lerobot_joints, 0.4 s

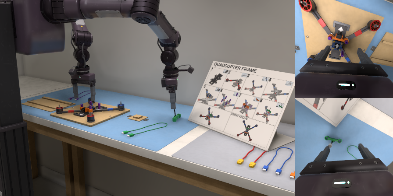R joints 92 66 -118 92 -62 -5 -13, 470 -419 95, 7 -6 -100, -79 -62 -2, 94. L joints 97 -3 -125 115 -56 -9 -139, 278 -14 84, 3 1 -100, -31 95 0, 90. Torso joints 871. Base. Camera -601 -1292 494, 69 67 -26, 69 -72 -1
{"right_j1.pos": 92.4, "right_j2.pos": 66.3, "right_j3.pos": -118.2, "right_j4.pos": 91.5, "right_j5.pos": -61.8, "right_j6.pos": -5.0, "right_j7.pos": -13.1, "right_grip.pos": 86, "left_j1.pos": 97.0, "left_j2.pos": -2.6, "left_j3.pos": -125.1, "left_j4.pos": 114.8, "left_j5.pos": -55.9, "left_j6.pos": -8.9, "left_j7.pos": -139.0, "left_grip.pos": 82, "t1.pos": 870.5, "forward.pos": 0.0, "left.pos": 0.0, "turn_left.pos": 0.0}

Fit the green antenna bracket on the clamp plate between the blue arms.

{"right_j1.pos": 84.5, "right_j2.pos": 54.4, "right_j3.pos": -114.6, "right_j4.pos": 73.4, "right_j5.pos": -60.7, "right_j6.pos": 4.6, "right_j7.pos": 0.9, "right_grip.pos": 86, "left_j1.pos": 99.8, "left_j2.pos": 16.3, "left_j3.pos": -128.5, "left_j4.pos": 122.2, "left_j5.pos": -59.3, "left_j6.pos": -14.5, "left_j7.pos": -114.3, "left_grip.pos": 82, "t1.pos": 870.6, "forward.pos": -0.1, "left.pos": -0.1, "turn_left.pos": 0.0}
